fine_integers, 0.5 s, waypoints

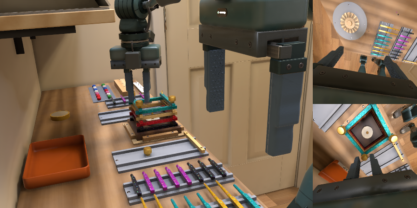R 550 -219 107, 0 0 -100, -92 40 0, 27. L 532 207 202, 0 0 -100, 0 -100 0, 110. Base. Camera 695 470 322, -25 -91 -32, -96 28 -6
54965,-21891,10656,17253,-26230,72,2662,53249,20660,20165,-31410,-21,-23,11000,0,0,0

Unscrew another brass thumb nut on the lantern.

54966,-21891,9756,17138,-26305,71,2662,53247,20683,20140,-31411,-19,-22,11000,2,2,2
